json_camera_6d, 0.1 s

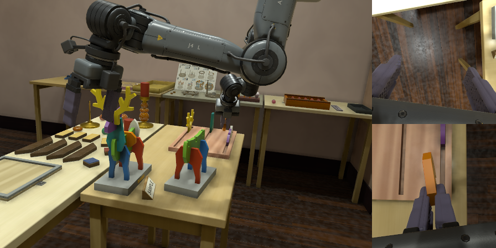R 165 -1 1300, -2 69 73, 100 8 -4, 11. L -210 -15 670, -28 92 29, 53 -10 84, 94. Base. Camera 452, 6 -97 -25
{"right": {"position": [0.165, -0.001, 1.300], "rotation": [0.086, -0.724, 0.684, 0.996, 0.077, -0.044], "gripper": 0.011}, "left": {"position": [-0.210, -0.015, 0.670], "rotation": [-0.801, -0.385, 0.459, 0.531, -0.102, 0.841], "gripper": 0.094}, "base": [0.000, 0.000, 0.000]}

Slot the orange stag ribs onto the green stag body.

{"right": {"position": [0.147, -0.009, 1.253], "rotation": [-0.097, -0.725, 0.681, 0.987, 0.017, 0.158], "gripper": 0.000}, "left": {"position": [-0.210, -0.015, 0.669], "rotation": [-0.801, -0.385, 0.459, 0.531, -0.103, 0.841], "gripper": 0.094}, "base": [0.000, 0.000, 0.000]}
